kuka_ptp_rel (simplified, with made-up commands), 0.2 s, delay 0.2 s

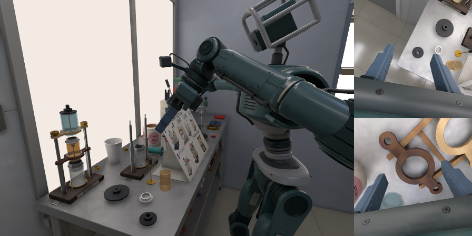R joints 87 58 -116 59 -76 65 43, 499 -513 68, 0 0 -100, -70 -71 0, 85. L joints 77 82 -50 130 -100 88 46, 420 332 365, 58 0 -81, 0 -100 0, 58. Torso joints 493. Base. Camera 340 812 508, 9 -96 -26, -100 -9 0

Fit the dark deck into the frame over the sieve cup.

R: PTP_REL {A1 -1.16, A2 0.05, A3 -0.12, A4 0.78, A5 -0.26, A6 -1.45, A7 0.75}
